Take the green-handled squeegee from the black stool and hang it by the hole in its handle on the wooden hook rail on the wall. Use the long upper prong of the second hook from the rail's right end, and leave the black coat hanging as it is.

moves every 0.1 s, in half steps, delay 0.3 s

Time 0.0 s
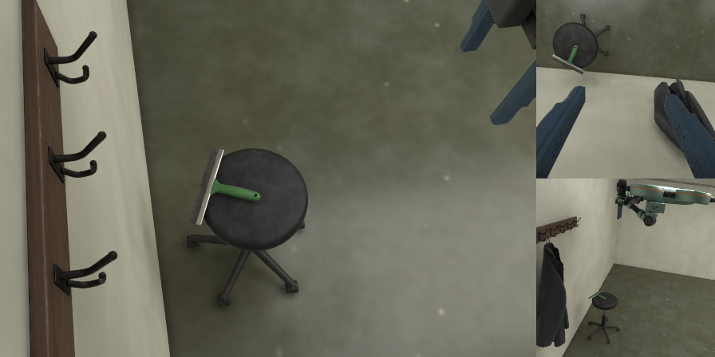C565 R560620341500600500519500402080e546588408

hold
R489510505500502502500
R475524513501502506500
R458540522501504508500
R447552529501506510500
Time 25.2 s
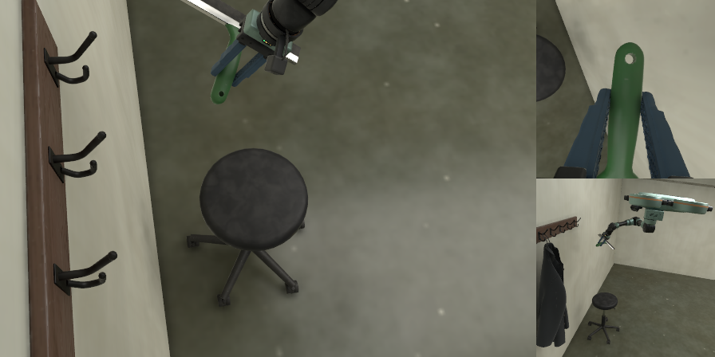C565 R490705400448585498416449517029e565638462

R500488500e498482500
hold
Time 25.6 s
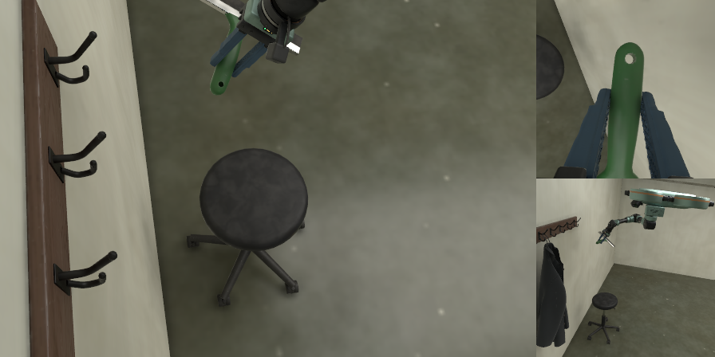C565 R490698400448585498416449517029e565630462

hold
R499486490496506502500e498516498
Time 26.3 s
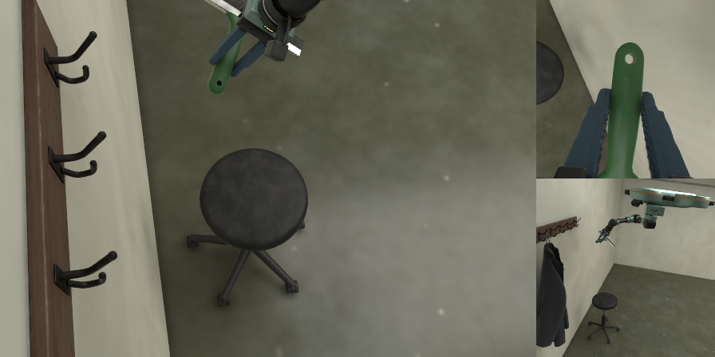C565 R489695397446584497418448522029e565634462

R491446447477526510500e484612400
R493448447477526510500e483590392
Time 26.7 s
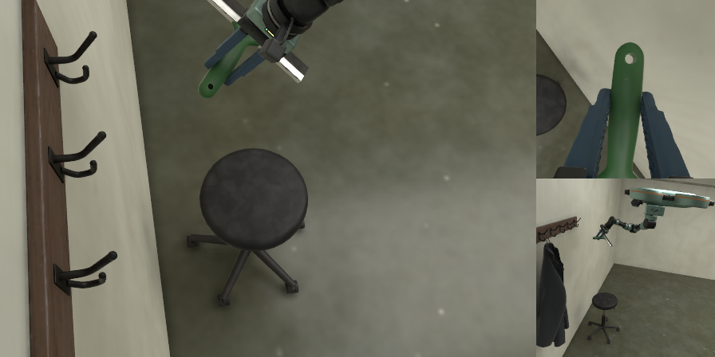C565 R488685387440580495427448544029e562662449

R491446447475524510500e490538380
R490444445475524510500e494526381
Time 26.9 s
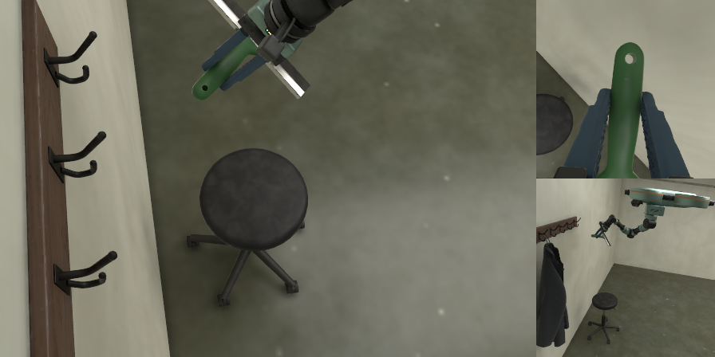C565 R487679381437577494433450555029e560672437

R488442444475524510500e496512379
R488442444473524509500e502502380
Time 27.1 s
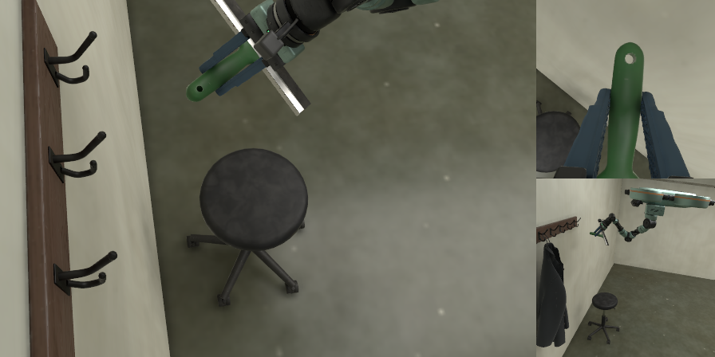C565 R486673375434575493441454566029e559678424

R486442442473522509500e510494378
R484440440473522509500e517482375
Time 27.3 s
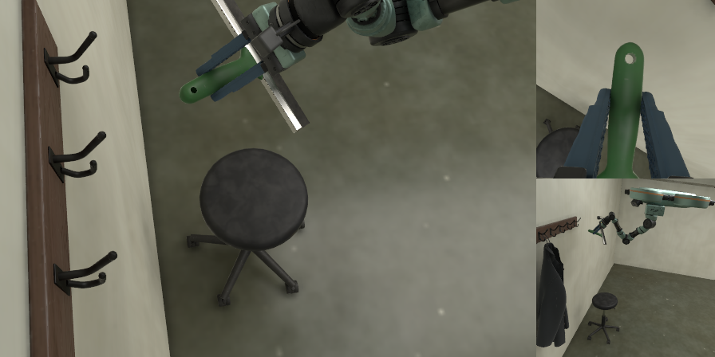C565 R485666367430571492451461578029e558681404

R482438436473522509500e523472374
R479436434473520509500e531458372
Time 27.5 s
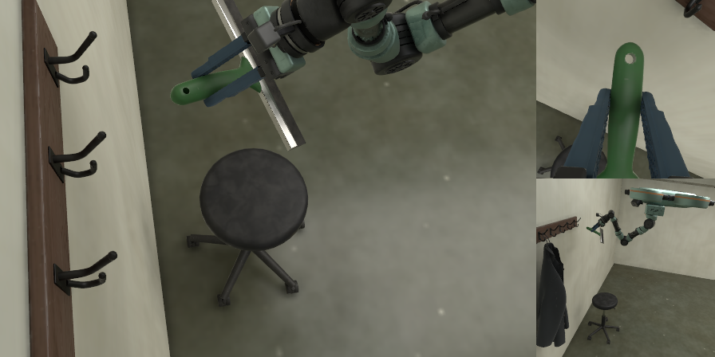C565 R484661363428569491457466584029e558681397

R473436433473520509500e539444373
R468442434475518508500e546434382
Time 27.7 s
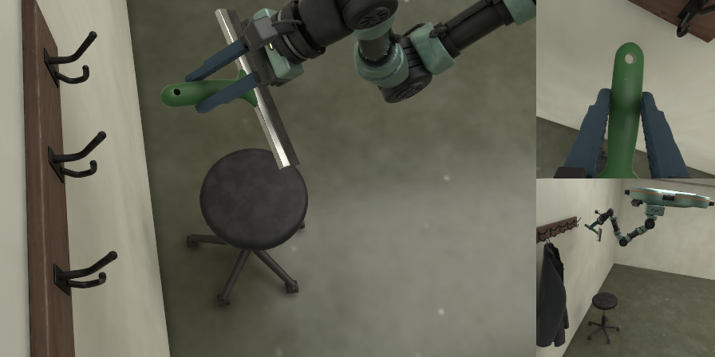C565 R482655356425566490465474590029e560679384

R465462444481512506500e539438411
R464482456489506505500e528450443
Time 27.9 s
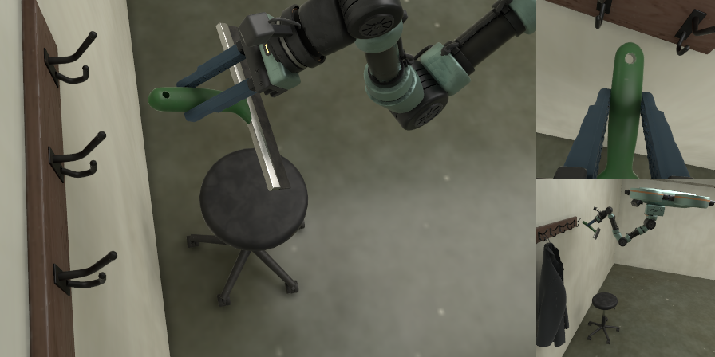C565 R479648349423562489473483595029e563674370

R469496473e515470469
R477504488498500502500e505486486
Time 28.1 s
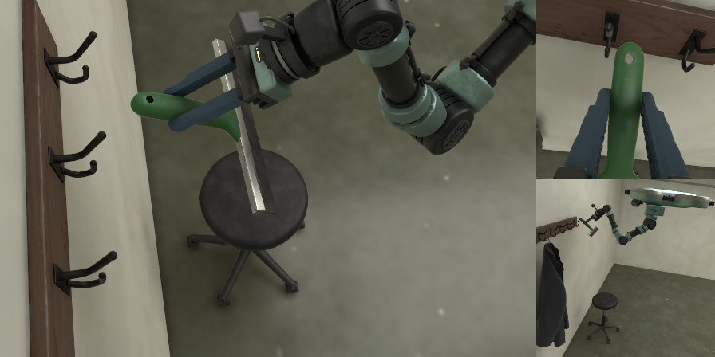C565 R476642342420559489481492598029e568667357

R486504497
R496500500
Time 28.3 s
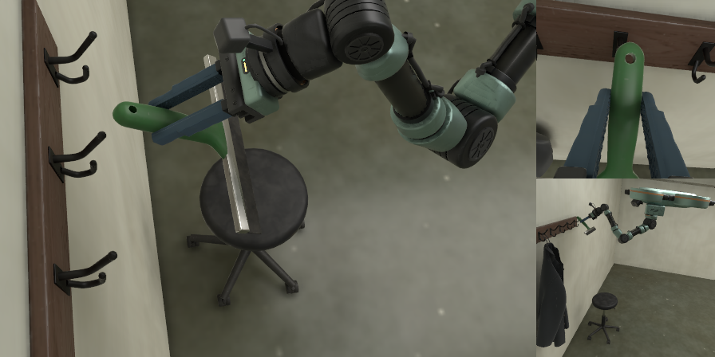C565 R471641336419558489483496598029e572661349

hold
hold
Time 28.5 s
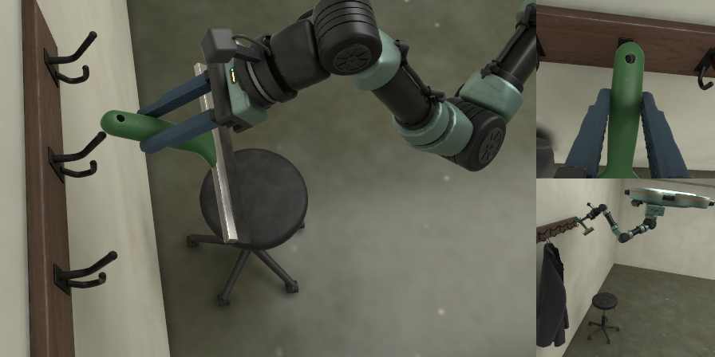C565 R469642335419558488483496599029e572660348

hold
R498504500
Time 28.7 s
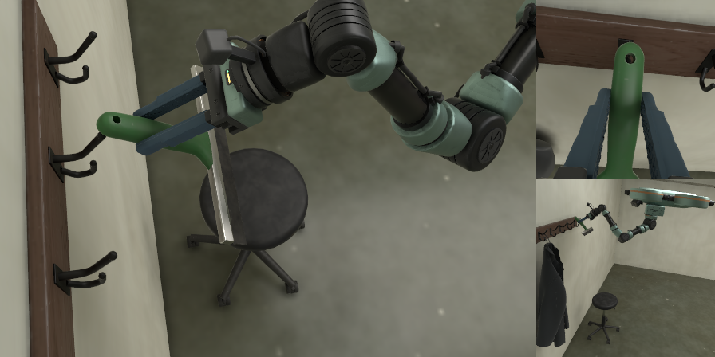C565 R469642335419557488483497599029e572660348

R498508500
R496510500
